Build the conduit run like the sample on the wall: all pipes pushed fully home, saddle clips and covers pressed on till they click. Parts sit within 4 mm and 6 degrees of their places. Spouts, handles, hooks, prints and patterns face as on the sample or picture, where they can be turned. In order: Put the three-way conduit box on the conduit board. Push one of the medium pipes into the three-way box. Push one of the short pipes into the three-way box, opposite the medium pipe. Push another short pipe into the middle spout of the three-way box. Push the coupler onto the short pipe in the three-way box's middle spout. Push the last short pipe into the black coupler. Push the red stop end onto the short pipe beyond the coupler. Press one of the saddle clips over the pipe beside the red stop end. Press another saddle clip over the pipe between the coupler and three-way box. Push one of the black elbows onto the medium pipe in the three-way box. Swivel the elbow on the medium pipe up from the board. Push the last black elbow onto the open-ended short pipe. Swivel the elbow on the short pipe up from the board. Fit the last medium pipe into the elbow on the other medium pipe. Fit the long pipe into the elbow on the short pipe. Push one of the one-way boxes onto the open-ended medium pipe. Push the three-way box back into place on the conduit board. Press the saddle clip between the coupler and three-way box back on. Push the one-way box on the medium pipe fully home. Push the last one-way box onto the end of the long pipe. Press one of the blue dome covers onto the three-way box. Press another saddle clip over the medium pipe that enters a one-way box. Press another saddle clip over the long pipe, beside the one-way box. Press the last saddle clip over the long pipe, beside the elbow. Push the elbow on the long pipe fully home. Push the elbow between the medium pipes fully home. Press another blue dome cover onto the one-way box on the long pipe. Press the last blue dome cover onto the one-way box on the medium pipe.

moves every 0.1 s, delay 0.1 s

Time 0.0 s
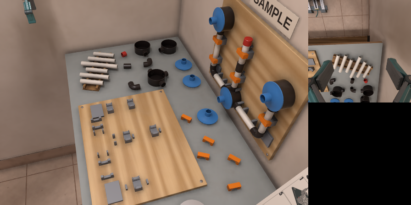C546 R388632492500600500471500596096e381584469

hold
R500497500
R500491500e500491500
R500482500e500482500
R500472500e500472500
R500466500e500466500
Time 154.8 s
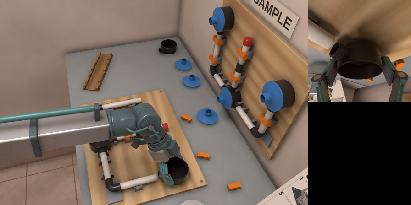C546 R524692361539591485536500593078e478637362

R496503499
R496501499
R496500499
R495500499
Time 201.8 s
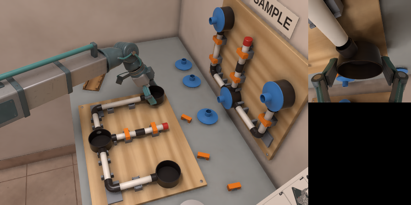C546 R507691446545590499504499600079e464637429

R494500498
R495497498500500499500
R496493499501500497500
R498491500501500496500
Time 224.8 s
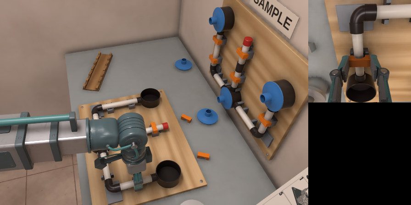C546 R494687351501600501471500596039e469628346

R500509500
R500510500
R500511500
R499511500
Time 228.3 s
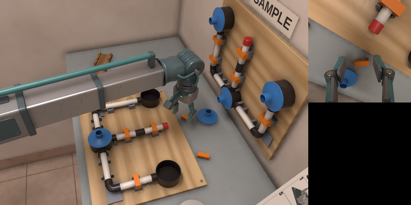C546 R535684416500600500420500560052e513626404

R507517512
R502509504
hold
hold
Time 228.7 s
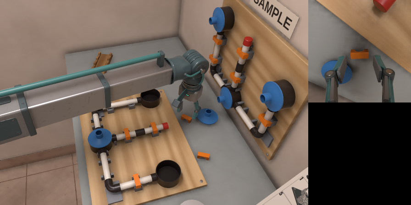C546 R539690423500600500416500554052e517632411

hold
R500508499
R500515499
R500520499
R501519500
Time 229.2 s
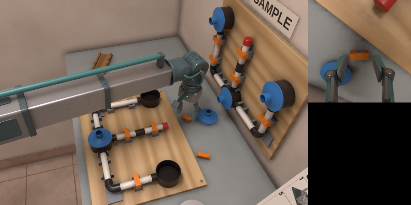C546 R539692422500600500416500554052e517633411

R500513500
R500508500
hold
R500501500500501500476
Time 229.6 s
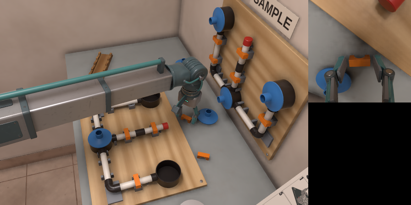C546 R539697422500600500416500554052e517638411

hold
hold
hold
hold
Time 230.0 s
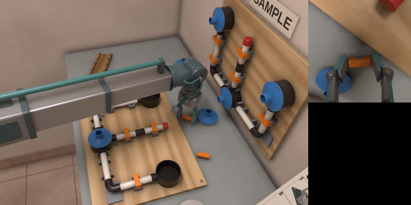C546 R539698422500600500416500555045e517638411

hold
hold
hold
R500492500
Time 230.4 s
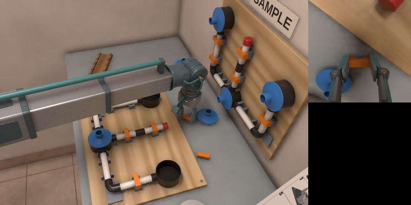C546 R539698422500600500416500555039e517638411

R498482500
R489468503500504500500
R475459507500509500500
R455460514500516500500
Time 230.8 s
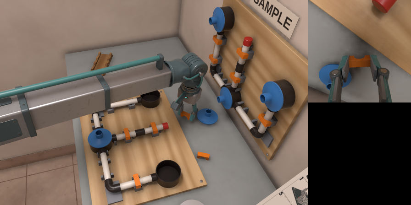C546 R537692423500600500417500556039e516634411

R438467519500522500500
R426480522500527500500
R421489523500529500500
R419497524500530500500
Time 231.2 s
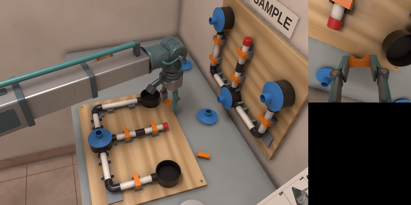C546 R518681428500600500433500574039e500624414

R420501524500529500500
R427505522500527501500
R437508518501523501500
R456511512501516501500
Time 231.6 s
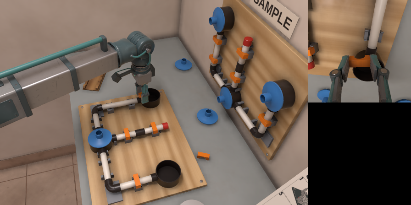C546 R493682435501600499459501591039e476624419

R474513507501510501500
R489510504
R496506502500502500500
R499502501
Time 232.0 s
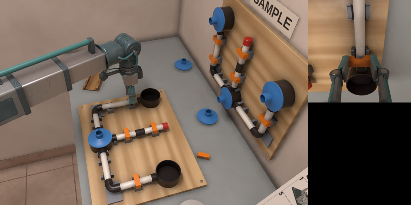C546 R484685437500600500470500595039e466627420

hold
hold
R501501500
R501503500
R501506500
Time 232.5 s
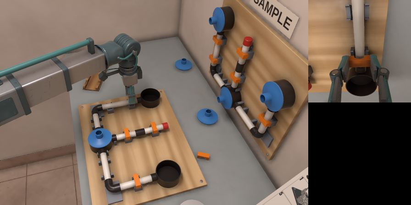C546 R484686437500600500471500596039e465627421

R500508500
R500509500
R500508500
R500509500
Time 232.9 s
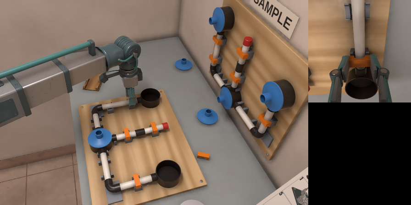C546 R484688437500600500471500596039e466629421

R500510500
R500511500
R500512500
R500513500
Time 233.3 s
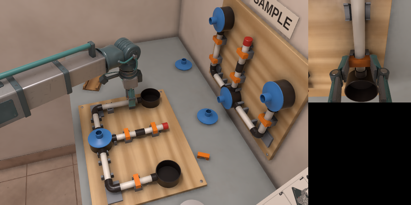C546 R484689437500600500471500596039e466631421

hold
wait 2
R501507500
R501502500500500501513
R501501500
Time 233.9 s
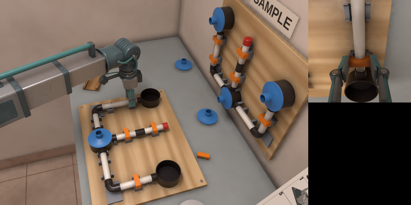C546 R484690437500600500471500596039e466631421

hold
hold
R499497500
R500491500
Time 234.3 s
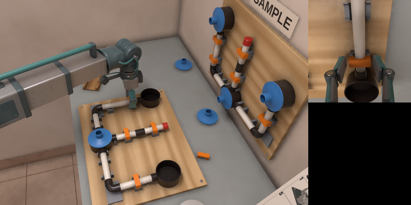C546 R484690437499600500471500596052e466631421

R501484499
R506480494500497500500
R514480487500494500500
R529485474500487500500
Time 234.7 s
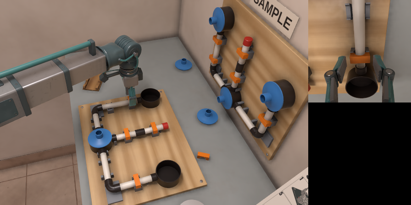C546 R484686437500600500470500595052e466628420

R543489462500480500500
R555493450500474500500
R562496444500471500500
R565498441500470499500
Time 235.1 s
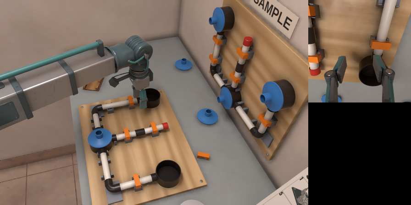C546 R496682427499600500453499588052e476624412

R567500440499470499500
R567500440499469499500
R567501440499469499500
R566501440500469500500
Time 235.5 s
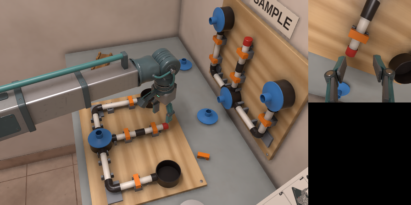C546 R517681409500600500427500568052e496624397

R565503440500470500500
R562508443500471500500
R556514449500474499500
R542518462500480499500
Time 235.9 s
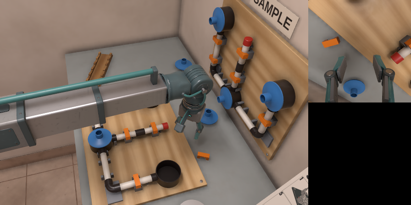C546 R539682390499600500408499540052e516624381

R527519476499487499500
R513514488
hold
hold
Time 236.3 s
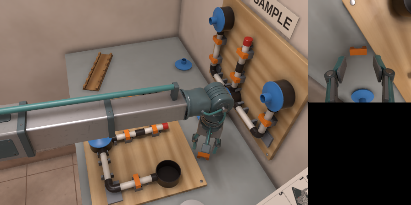C546 R550688380500600500403500523052e526629373

hold
hold
R499508501
R499516501
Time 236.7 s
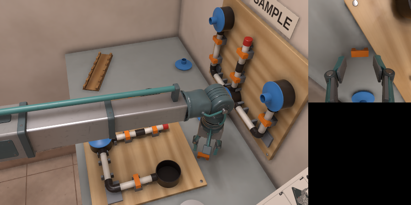C546 R551688380500600500403500522052e527630373

R499521500
R500520500
R500513500
hold
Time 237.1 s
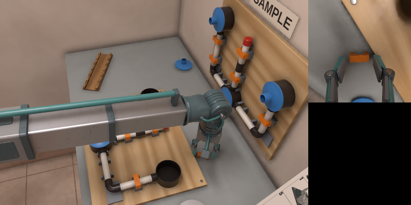C546 R550694380500600500403500522052e526635373

hold
R500501500501500500476
hold
hold
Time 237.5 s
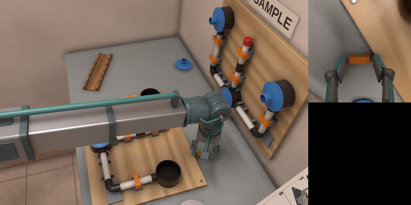C546 R550696380500600500403500522050e526636373

hold
hold
hold
hold
